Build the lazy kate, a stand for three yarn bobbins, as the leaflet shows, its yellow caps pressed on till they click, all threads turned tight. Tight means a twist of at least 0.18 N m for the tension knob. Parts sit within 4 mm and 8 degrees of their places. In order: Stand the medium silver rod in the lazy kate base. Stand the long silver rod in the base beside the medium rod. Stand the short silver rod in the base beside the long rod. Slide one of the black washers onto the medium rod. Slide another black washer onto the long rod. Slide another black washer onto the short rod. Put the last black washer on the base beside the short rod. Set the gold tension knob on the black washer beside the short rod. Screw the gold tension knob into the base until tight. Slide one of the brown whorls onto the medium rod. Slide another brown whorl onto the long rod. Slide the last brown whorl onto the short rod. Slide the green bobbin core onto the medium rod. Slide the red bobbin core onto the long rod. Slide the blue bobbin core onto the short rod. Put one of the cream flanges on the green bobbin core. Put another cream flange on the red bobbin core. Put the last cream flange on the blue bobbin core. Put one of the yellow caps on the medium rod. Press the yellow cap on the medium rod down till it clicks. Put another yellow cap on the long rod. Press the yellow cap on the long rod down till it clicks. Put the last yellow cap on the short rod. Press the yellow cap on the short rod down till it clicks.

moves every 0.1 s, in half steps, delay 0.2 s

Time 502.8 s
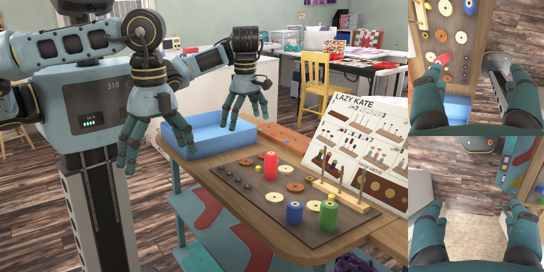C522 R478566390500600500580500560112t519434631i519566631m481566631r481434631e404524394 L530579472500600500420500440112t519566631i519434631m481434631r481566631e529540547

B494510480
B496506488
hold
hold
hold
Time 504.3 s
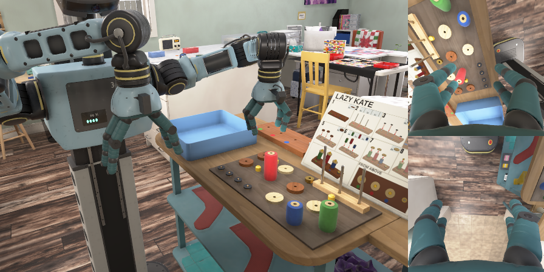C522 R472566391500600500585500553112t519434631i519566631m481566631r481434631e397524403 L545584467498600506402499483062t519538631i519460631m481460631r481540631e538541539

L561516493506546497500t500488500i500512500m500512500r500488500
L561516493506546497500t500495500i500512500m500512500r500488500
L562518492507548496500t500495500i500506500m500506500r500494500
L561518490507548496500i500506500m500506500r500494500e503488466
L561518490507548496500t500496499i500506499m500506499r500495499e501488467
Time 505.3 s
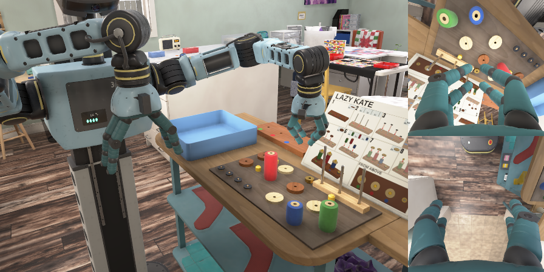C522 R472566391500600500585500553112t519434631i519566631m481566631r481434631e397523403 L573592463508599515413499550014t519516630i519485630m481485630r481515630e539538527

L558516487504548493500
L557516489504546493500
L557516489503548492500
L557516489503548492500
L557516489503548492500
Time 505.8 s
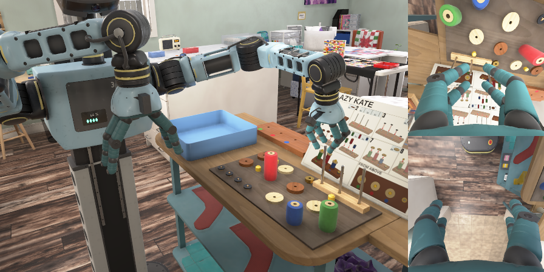C522 R472566391500600500585500553112t519434631i519566631m481566631r481434631e397523403 L587596461516598515436499577022t519519631i519481631m481481631r481519631e540540520

L555516487503546492500
L555516487501546490500
L555516487501548490500
L555516487501548490500
L555516487500548492500
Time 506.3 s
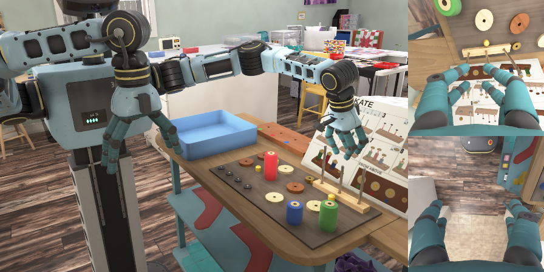C522 R472566391500600500585500553112t519434631i519566631m481566631r481434631e397523403 L600601458525596510466499594022t519519631i519481631m481481631r481519631e540543515

L552516487500546492500
L551516489499544490500
L541512490499538490500
L531508494499528493500
L518502496499518496500
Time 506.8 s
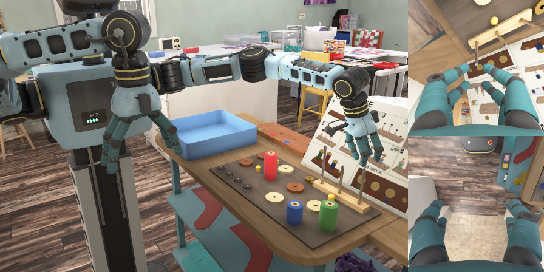C522 R472566391500600500585500553112t519434631i519566631m481566631r481434631e397523403 L612605455532595500500500600022t519519631i519481631m481481631r481519631e540547510

hold
L499498499
hold
hold
hold
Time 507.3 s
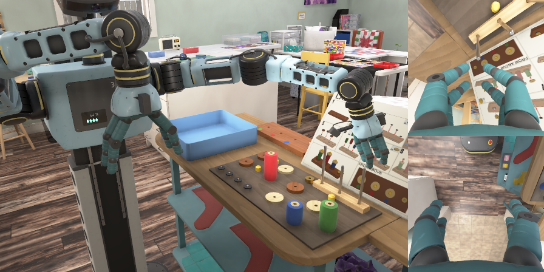C522 R472566391500600500585500553112t519434631i519566631m481566631r481434631e397523403 L616606454533594496510500599022t519519631i519481631m481481631r481519631e540549508

hold
hold
L493496501
L492494500
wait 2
L496498501
hold
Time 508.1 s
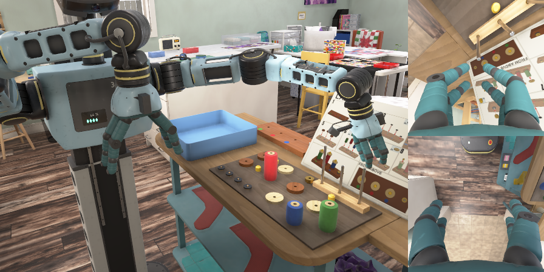C522 R472566391500600500585500553112t519434631i519566631m481566631r481434631e397523403 L615606454534594496510500599022t519519631i519481631m481481631r481519631e540548508

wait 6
L494512506e500500497
L496530510
L496544510
L496552507
L496554504
L496554501
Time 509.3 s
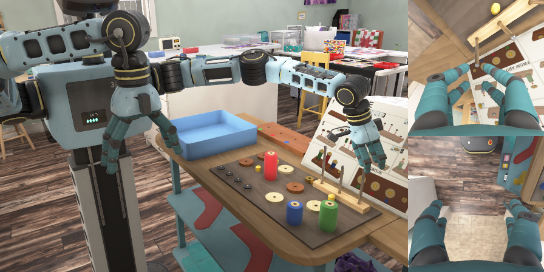C522 R472566391500600500585500553112t519434631i519566631m481566631r481434631e397523403 L615611455534594496510500599022t519519631i519481631m481481631r481519631e540549509

L496552501
L496546501
L496530501
hold
hold
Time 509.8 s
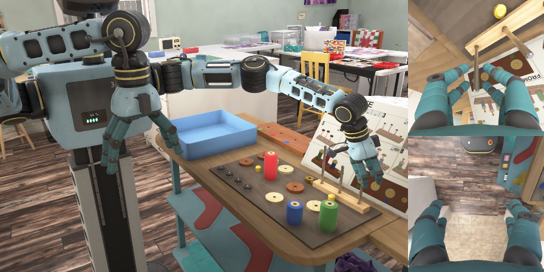C522 R472566391500600500585500553112t519434631i519566631m481566631r481434631e397523403 L615623455534594496510500599022t519519631i519481631m481481631r481519631e541554508

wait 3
Lt500495500i500505500m500505500r500495500
hold
Lt500495500i500505500m500505500r500495500
Lt500495500i500505500m500505500r500495500
Lt500495500i500505500m500505500r500495500
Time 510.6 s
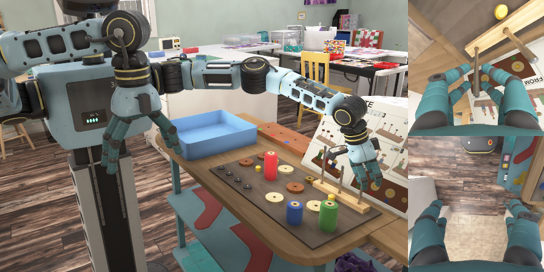C522 R472566391500600500585500553112t519434631i519566631m481566631r481434631e397523403 L615624455534594496510500599015t519516631i519484631m481484631r481516631e541555508

Lt500495500i500505500m500505500r500495500
Lt500495500i500505500m500505500r500495500
Lt500500499i500501500m500505500r500495500
Lt500497499i500506498m500504499r500497499
Lt500491496i500514493m500511494r500489494
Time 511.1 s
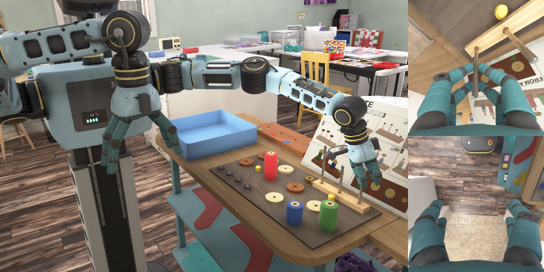C522 R472566391500600500585500553112t519434631i519566631m481566631r481434631e397523403 L615624455534594496510500599005t519510632i519489632m481491631r481509631e541555508

Lt500485493i500521488m500518489r500482489
Lt500484492i500523487m500520488r500480488
hold
hold
L496472501
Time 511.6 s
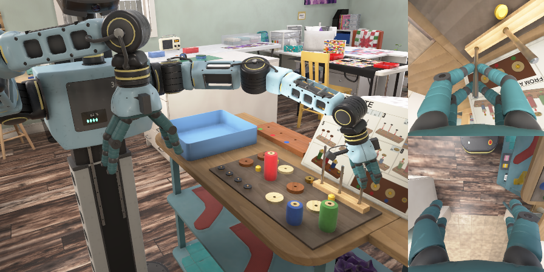C522 R472566391500600500585500553112t519434631i519566631m481566631r481434631e397523403 L615624455534594496510500599002t519509631i519491631m481495630r481505630e541555508

L496444501
L496410501e499462504
L496386504e497452503
L493372516500496500500
L489374534501490499500
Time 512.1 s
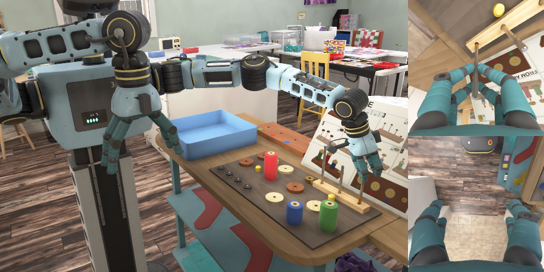C522 R472566391500600500585500553112t519434631i519566631m481566631r481434631e397523403 L615616455534594496510500599002t519509631i519491631m481495630r481505630e541552509

L482402569501480499500
L475436599501472501500
L469474622501466501500
L467498632501462501500
L467514634501462501500
